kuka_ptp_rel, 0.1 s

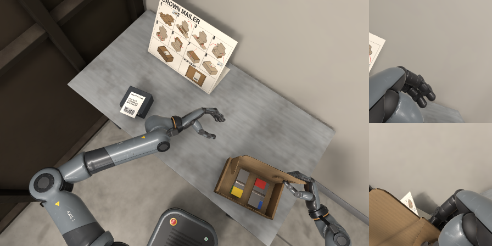R joints -1 57 -3 113 130 -34 14, 541 -187 996, 0 100 -10, 100 1 6, 2, tips 17 34 121, 24 52 123, 6 53 123, -13 56 120. L joints 37 83 -41 120 115 -11 39, 590 130 1059, 4 -92 -38, -99 1 -13, 53, tips 17 -12 123, 27 -81 124, 6 -81 124, -16 -81 121. Torso joints 629. Base. Camera 322 142 1827, 29 12 -95, 43 -90 1

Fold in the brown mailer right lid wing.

R: PTP_REL {A1 0.01, A2 0.20, A3 0.08, A4 0.16, A5 0.03, A6 0.10, A7 0.22}
R: GRIP(0.0)
R: SET_thumb({thumb_x -0.2, thumb_y 1.1, thumb_z -0.6})
R: SET_index({index_x -0.1, index_y -1.2, index_z -0.5})
R: SET_middle({middle_x 0.0, middle_y -1.1, middle_z 0.5})
L: PTP_REL {A1 6.87, A2 0.10, A3 -5.59, A4 -0.45, A5 -10.28, A6 -2.36, A7 9.76}
L: GRIP(53.0)
SET_torso({t1 -1.6})
